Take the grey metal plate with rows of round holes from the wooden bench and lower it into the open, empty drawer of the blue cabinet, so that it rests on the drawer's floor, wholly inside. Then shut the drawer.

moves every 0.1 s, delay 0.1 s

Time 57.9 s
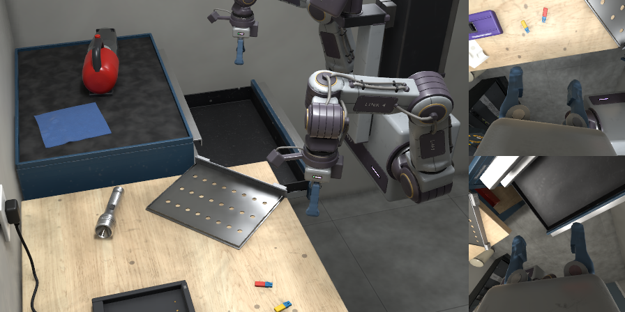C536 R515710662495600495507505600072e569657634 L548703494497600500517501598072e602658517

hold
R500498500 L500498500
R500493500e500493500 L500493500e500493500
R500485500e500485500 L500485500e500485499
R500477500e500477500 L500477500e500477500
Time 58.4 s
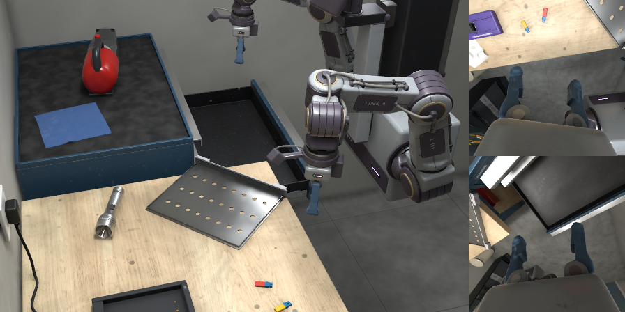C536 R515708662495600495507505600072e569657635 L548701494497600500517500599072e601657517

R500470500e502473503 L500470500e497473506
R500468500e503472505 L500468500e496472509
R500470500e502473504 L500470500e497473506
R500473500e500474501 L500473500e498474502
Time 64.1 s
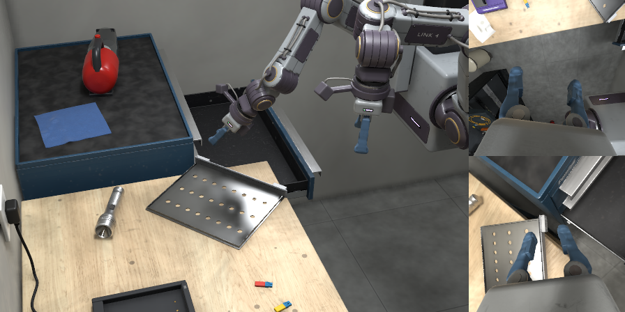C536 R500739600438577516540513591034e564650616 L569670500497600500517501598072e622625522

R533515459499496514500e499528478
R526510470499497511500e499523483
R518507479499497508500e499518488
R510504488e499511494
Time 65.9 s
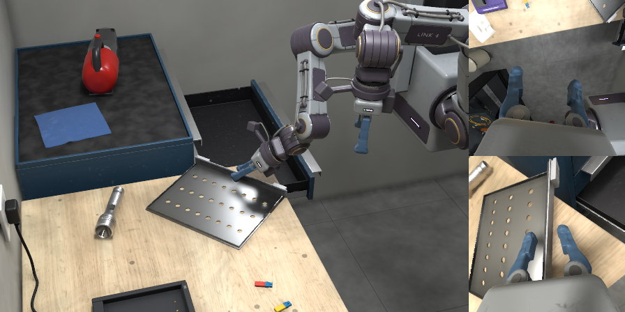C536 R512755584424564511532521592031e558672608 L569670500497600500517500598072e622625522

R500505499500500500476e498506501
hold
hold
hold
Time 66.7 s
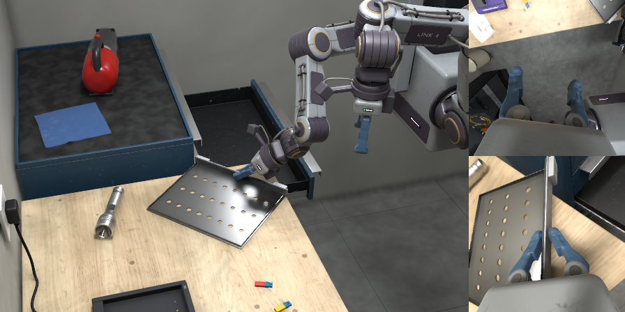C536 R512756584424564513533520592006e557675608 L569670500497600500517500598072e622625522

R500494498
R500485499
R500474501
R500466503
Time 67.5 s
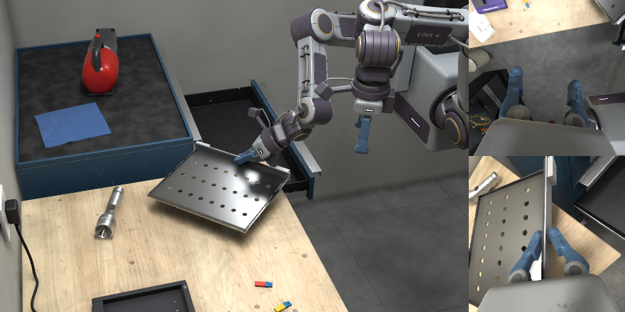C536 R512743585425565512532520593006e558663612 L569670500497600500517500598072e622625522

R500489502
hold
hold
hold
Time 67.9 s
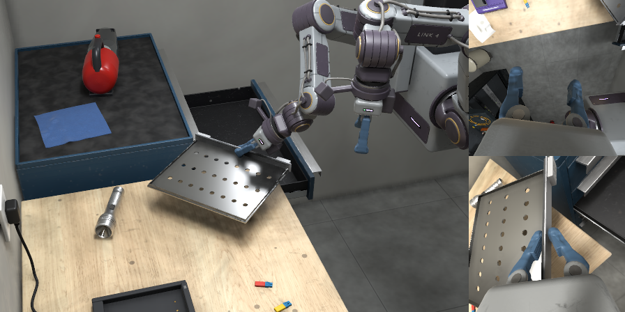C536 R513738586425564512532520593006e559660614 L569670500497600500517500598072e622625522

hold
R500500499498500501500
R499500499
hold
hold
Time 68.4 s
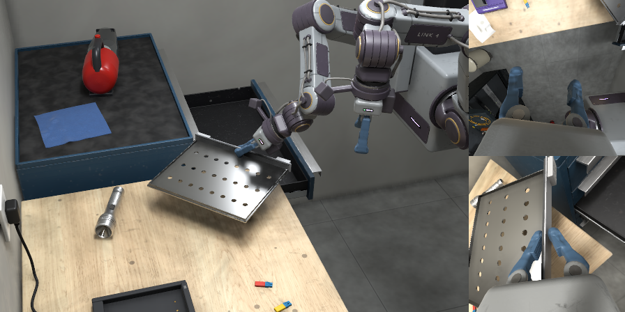C536 R513738586424564512532521593006e559660614 L569670500497600500517500598072e622625522

hold
R500498501
R502496508499501501500
R503492518499502501500
R506488533499504500500e502480516
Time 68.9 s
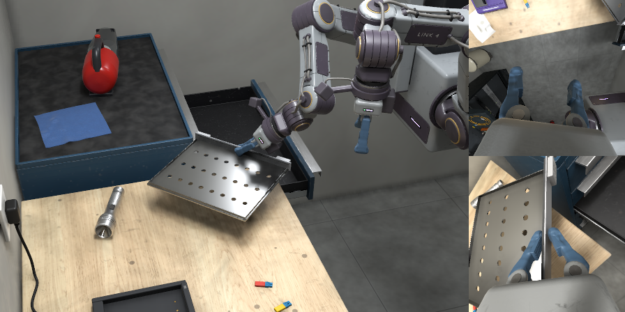C536 R513738588424564512532521592006e559659615 L569670500497600500517500598072e622625522

R508484546500506500500e507472519
R509483558500509500500e510468522
R509484566500512500500e509472526
R508488571500516500500e509476524
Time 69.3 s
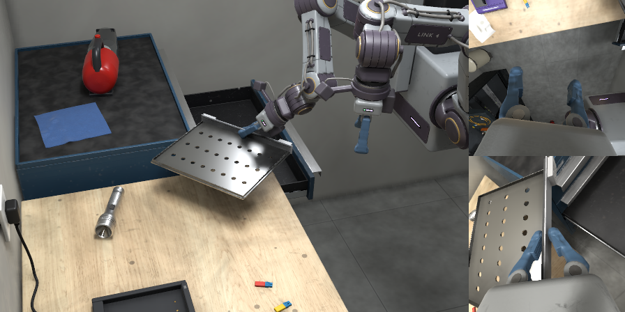C536 R516733603425564517539521590006e560651621 L569670500497600500517500598072e622625522

R506493573500519500500e505483524
R506496574500521500500
R506498574500522500500
R508499574500523500500
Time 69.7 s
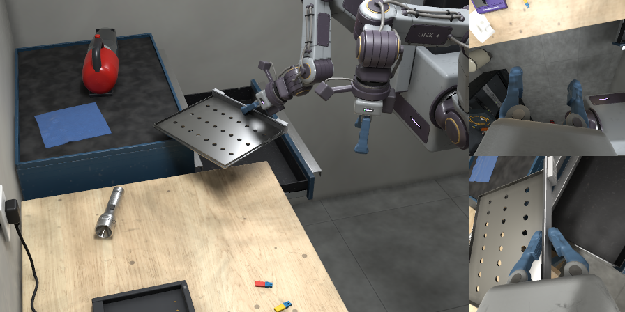C536 R518730628431565533557521579006e562644630 L569670500497600500517500598072e622625522

R510499573500523500500
R514500573500524500500e496500535
R516502572500523501500e495502536
R519508570500520501500e494507537
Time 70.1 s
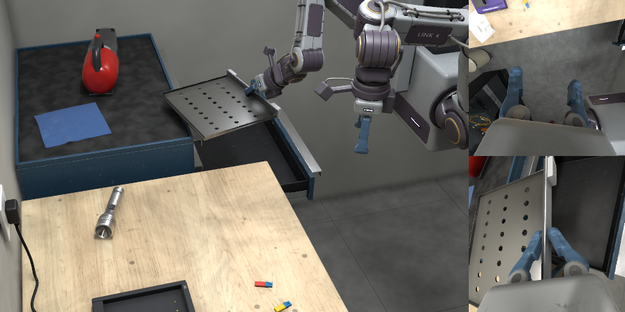C536 R522731653443565550577520561006e561642641 L569670500497600500517500598072e622625522

R521515567500515501500
R524522565500510500500
R525528562500507500500
R523536557500505500500
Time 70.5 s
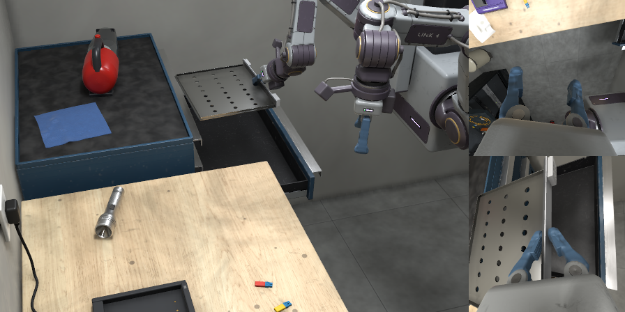C536 R530736675452565559586520548006e559645655 L569670500497600500517500598072e622625522

R519544550500505501500
R512553539e478552520
R506560529e477560510
R501565520e479565503
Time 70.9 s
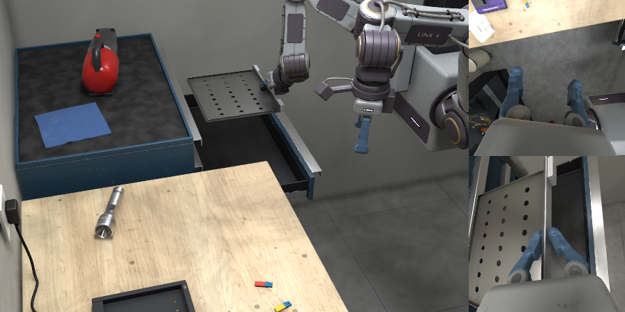C536 R536752691455565561588520543006e553658665 L569670500497600500517500598072e622625522

R497568514e484566501
R494568510e488565497
R491568508e494562494
R486564505e498559489
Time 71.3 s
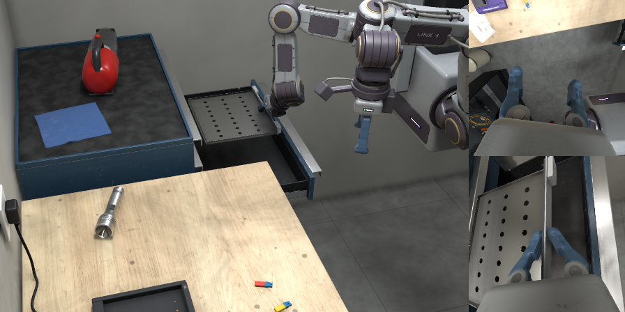C536 R534776696456565562588520543006e547680666 L569670500497600500517501599072e622625522

R482560503e502555489
R478555500e505551487
R476550498e508549488
R479543497e509542488
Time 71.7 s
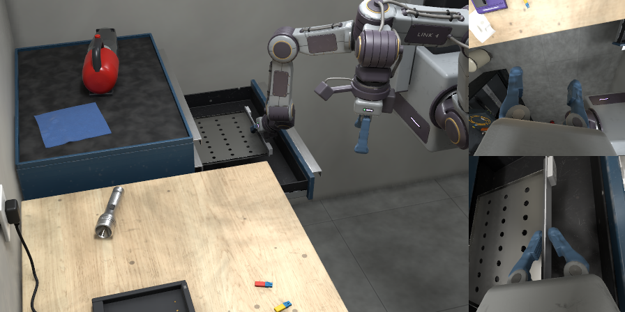C536 R528796698456565562588519543006e547699662 L569670500497600500517501598072e622625522

R484535497e510536490
R490529497e510531491
R494526498e511529493
R496523499e511526495
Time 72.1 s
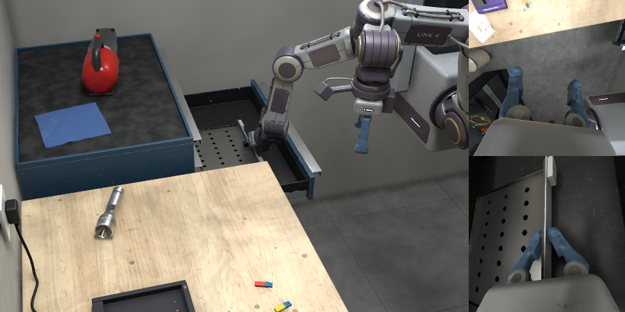C536 R523809697456565562588520543006e550712658 L569670500497600500517501598072e622625522

R498519500e511523496
R499512499e507515498
R500506499e504508499
Re501503500
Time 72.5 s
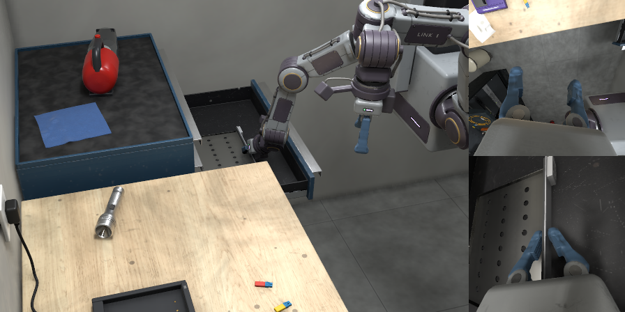C536 R522815697455565562588520543006e554720656 L569670500497600500517500598072e622625522

hold
hold
R500502499500500500524
hold
R500501499
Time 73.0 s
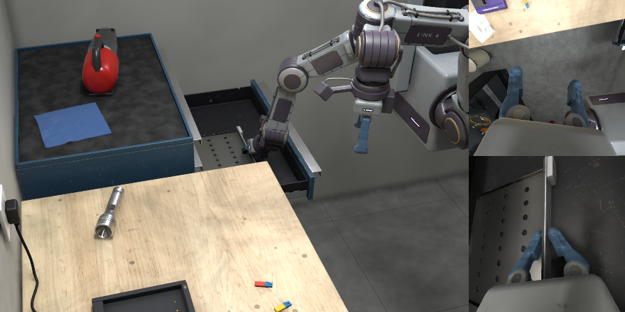C536 R522815697455565562588520543006e554720656 L569670500497600500517500598072e622625522

R501500500
R503494501
R507487503500499499500
R510475502501496499500
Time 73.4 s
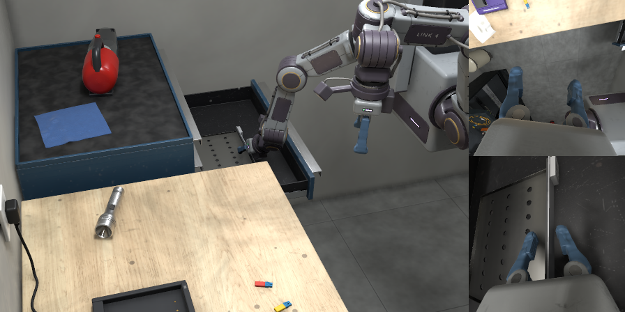C536 R522813697455565562588520543030e553719656 L568670500497600500517500598072e622625522

R513465500502491499500e486465511
R522459498503483499500
R532457499504476498470
R540458498505471498500
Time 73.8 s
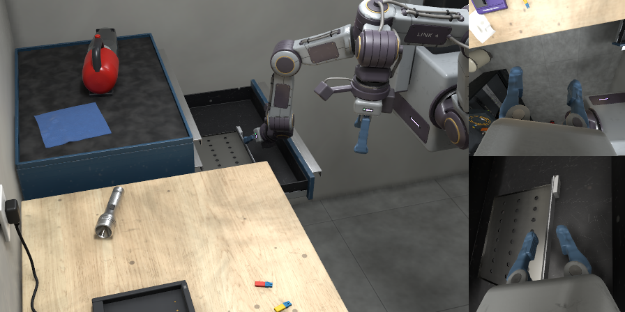C536 R527802697448564557582518555030e548708659 L568670500497600500517500598072e622625522

R543461497506470498500
R547469495506470498500
R550477494506469497500
R555488493506469497500
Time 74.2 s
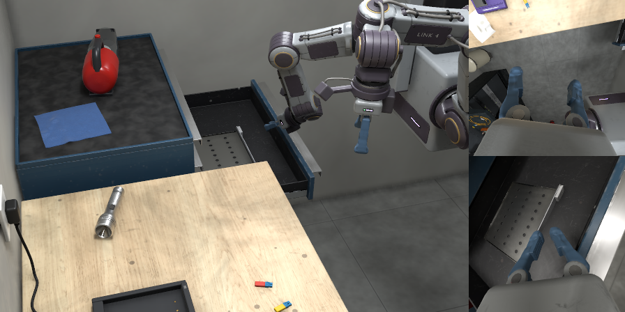C536 R542789695433562540558512580006e546702657 L569670500497600500517500598072e622625522

R559496492506469497500
R563502492505469498500
R563505491505469498500
R555512492504472498500
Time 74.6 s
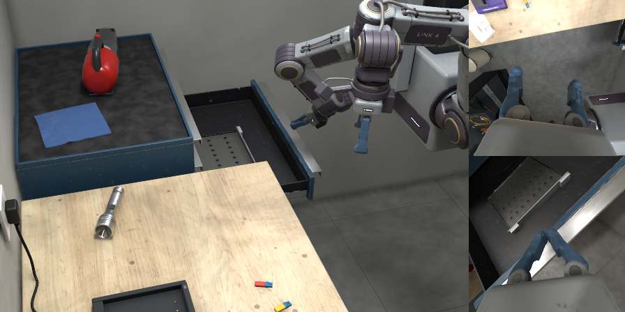C536 R562787692425563518526504596000e551713661 L569670500497600500517500598072e622625522

R544520493504477498500
R529532495502485499500
R515540496
R498536496
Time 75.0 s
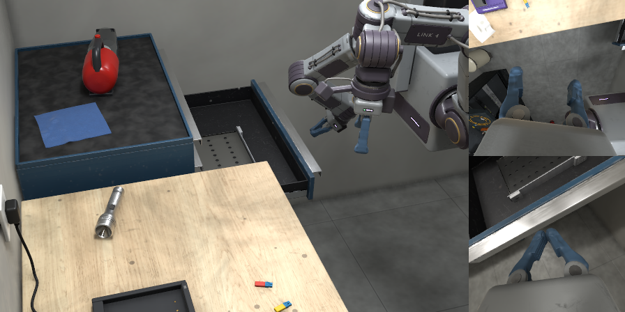C536 R576795690423564501502500600000e562728665 L569670500497600500517500598072e622625522

R484525494
R473512493
R467504491
R463500490
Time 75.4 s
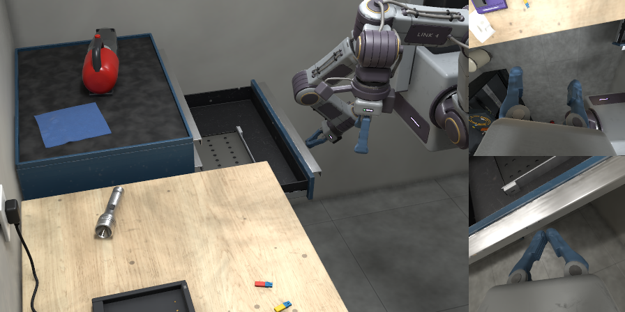C536 R571803688423564500500500600000e565733660 L569670500497600500517500598072e622625522

R457499488500500501500
R445499485500500502500
R437499482500500503500
R432499481500500503500
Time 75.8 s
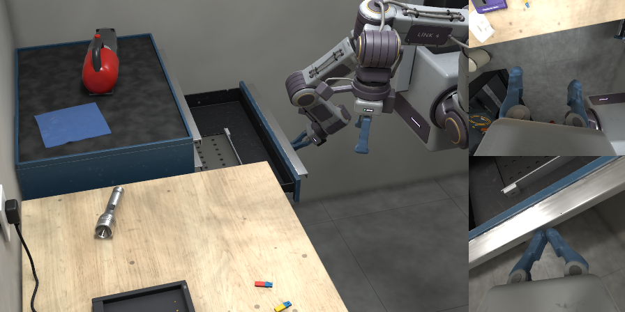C536 R556804684423564500501500600000e560729652 L569670500497600500517501598072e622625522

R429499480500500503500
R429498480500500503500e498490458
R429498480500500503500e500491464
R429497479500500503500
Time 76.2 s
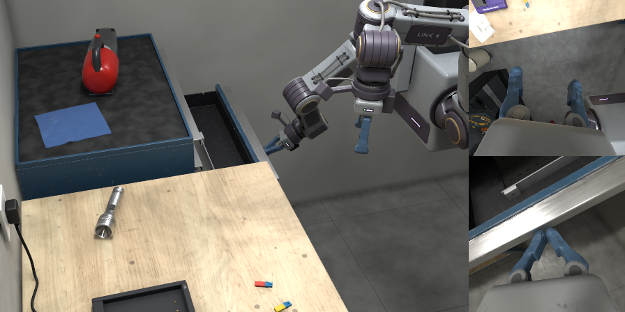C536 R533804679421562501501500600000e558726637 L569670500497600500517501598072e622625522

R429497479500500503500
R429497479500500503500
R430498479500500503500
R433498481500500503500
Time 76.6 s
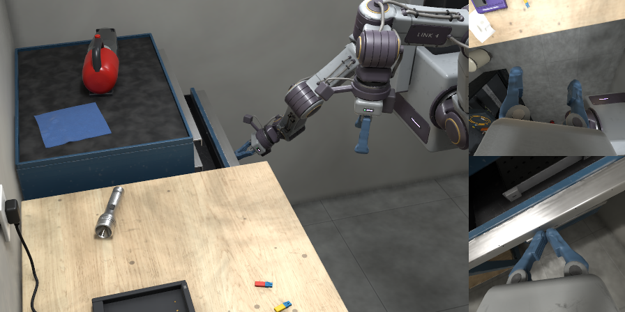C536 R510804672420560501501500600000e558724629 L569670500497600500517501599072e622625522

R438498482
R447498485
R456498487
R466498490
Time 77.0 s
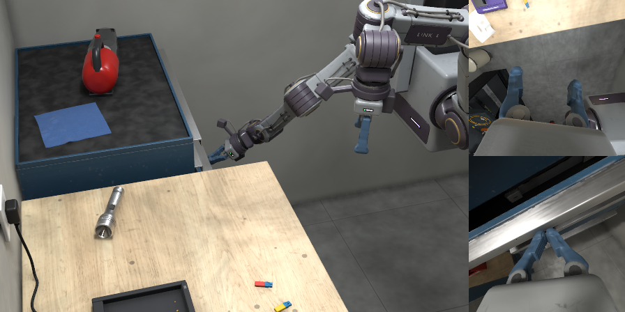C536 R490804667419558501501500600000e558725631 L569670500497600500517500598072e622625522

R473498492
R479499495500500501500
R484499496
R490499498
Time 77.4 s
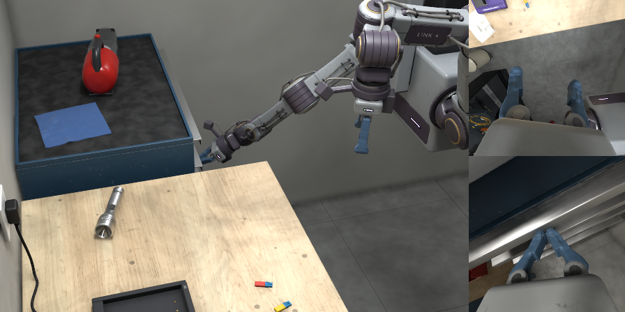C536 R480803664418558501501500600000e557726636 L569670500497600500517500599072e622625522

hold
hold
hold
R506497502500500499540
R515493504500500498540
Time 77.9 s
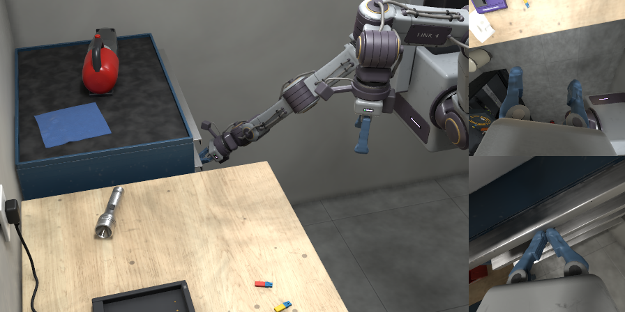C536 R479803664418557501501500600000e557726638 L569670500497600500517500598072e622625522

R528488508500500497540
R539484510500500496540e496480469
R543481512500500495540
R542481511500500495540
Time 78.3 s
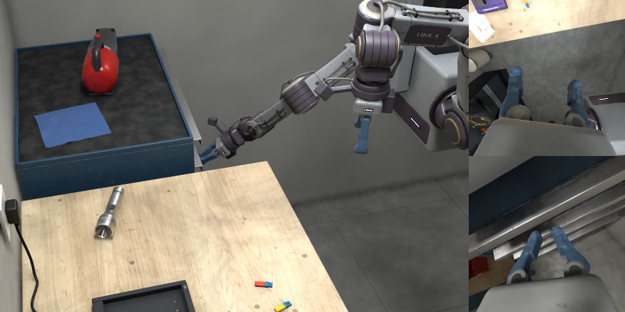C536 R487800666420560501501500600020e556722630 L569670500497600500517501598072e622625522

R534485509500500496540
R524490507500500497534
R514494504
hold
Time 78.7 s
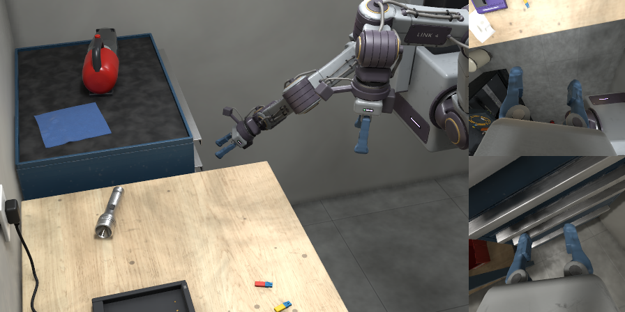C536 R499794669423564501501500600056e556717622 L569670500497600500517500598072e622625522

R502499501
hold
hold
hold
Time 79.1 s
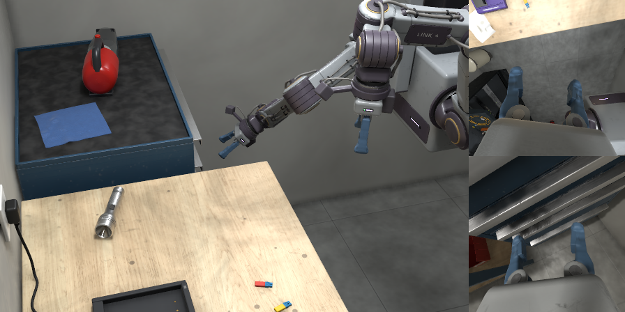C536 R501793670423564501501500600072e556717622 L569670500497600500517500598072e622625522

hold
hold
hold
hold
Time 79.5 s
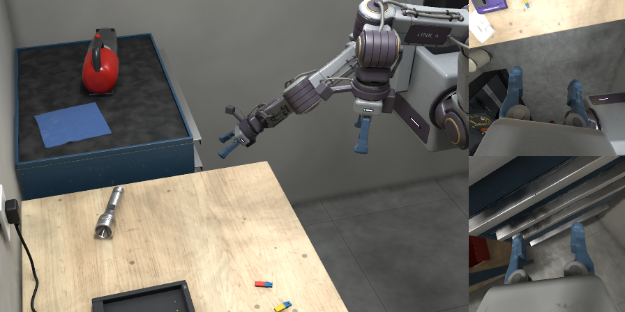C536 R501793670423564501501500600072e556717622 L569670500497600500517500598072e622625522

hold
hold
hold
hold
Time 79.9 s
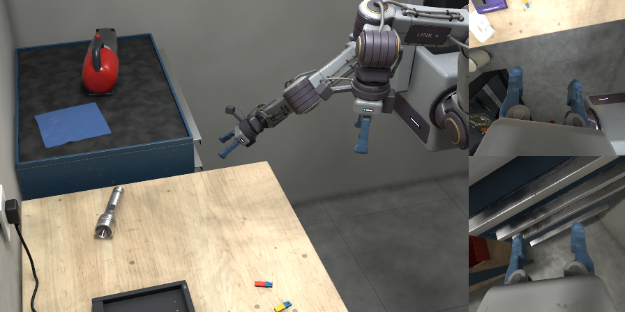C536 R501793670423564501501500600072e556717622 L569670500497600500517500598072e622625522

done
